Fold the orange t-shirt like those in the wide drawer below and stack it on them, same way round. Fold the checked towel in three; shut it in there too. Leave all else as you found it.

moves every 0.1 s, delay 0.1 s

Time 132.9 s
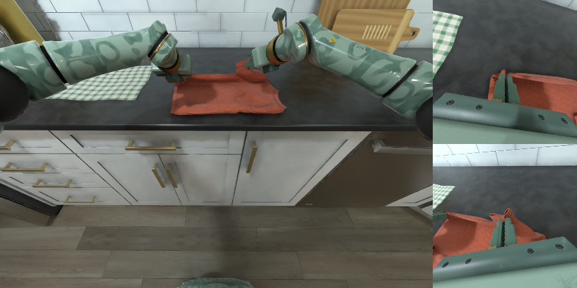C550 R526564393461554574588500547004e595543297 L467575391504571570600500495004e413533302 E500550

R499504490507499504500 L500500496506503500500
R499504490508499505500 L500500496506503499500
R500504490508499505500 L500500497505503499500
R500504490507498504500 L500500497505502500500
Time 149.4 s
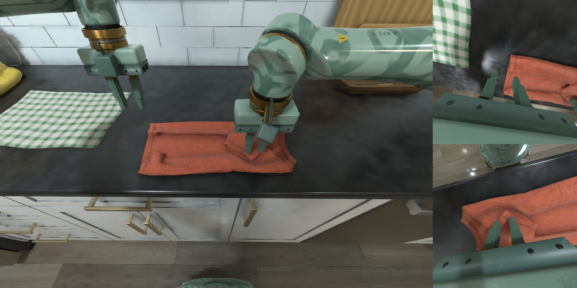C550 R522579310500600500400500500020e593523297 L447563333500599486600500500033e398509288 E500550

R502500488
R503500488
R503499488
R499490490502500500500
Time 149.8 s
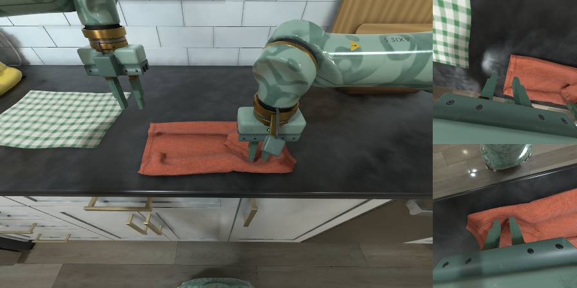C550 R523578304500600501400500500020e595523296 L447563333500599486600500500033e397509288 E500550

R495480491505500500504
R493475492506500500500e493488500
R493476493505500500500e493488500
R496486496
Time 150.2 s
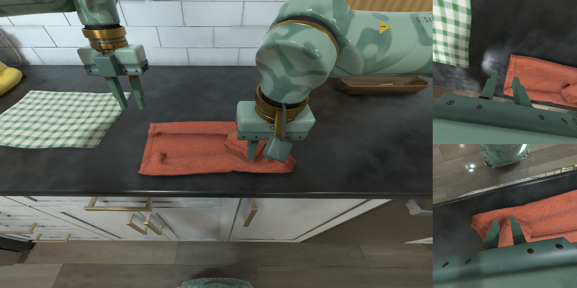C550 R520569302500600508400500500024e593518295 L447563333500599486600500500033e398509288 E500550

hold
R500499499
hold
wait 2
R483500500502500500500 L502501500
